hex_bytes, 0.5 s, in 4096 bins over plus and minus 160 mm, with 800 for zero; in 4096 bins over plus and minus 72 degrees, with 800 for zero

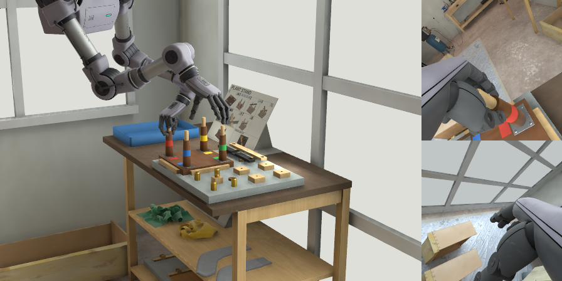R -7 481 2012, 0 100 0, 93 0 -36, 96, tips 15 -12 123, 26 105 124, 5 106 125, -16 106 122, -40 102 103. L -181 711 2706, 0 100 -2, 87 0 50, 20, tips 19 -29 124, 22 -66 126, 5 -62 125, -12 -43 56, -28 -40 51. Base. Camera 1716, 0 27 96, 100 0 0

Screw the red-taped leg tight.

8008008008008008000008008008008008008008008008008008008008008008007F080C570800800800B227F585D8028027AE7F38007A27F47FF80E8197FE80E80D800800800
